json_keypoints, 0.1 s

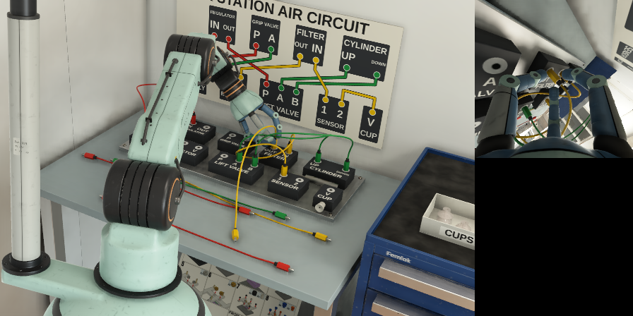R 624 -81 68, -6 -69 -72, -7 -72 69, 29, tips 0 -21 146, 20 12 147, -20 12 147. Base. Camera -994 -445 934, 84 24 -49, 30 -95 6
{"arm": {"points": [630.5, 2.2, 154.9, 625.4, -63.0, 51.3, 621.8, -98.3, 85.3], "thumb": [0.0, -21.4, 146.1], "index": [19.9, 12.2, 146.8], "middle": [-19.7, 11.9, 147.0]}, "base": [0.0, 0.0, 0.000]}

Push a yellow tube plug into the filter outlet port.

{"arm": {"points": [631.2, 14.4, 166.9, 626.1, -50.7, 63.2, 622.5, -86.2, 97.5], "thumb": [0.0, -23.5, 147.0], "index": [18.8, 10.8, 146.8], "middle": [-19.4, 11.5, 146.9]}, "base": [-0.1, -0.1, 0.000]}
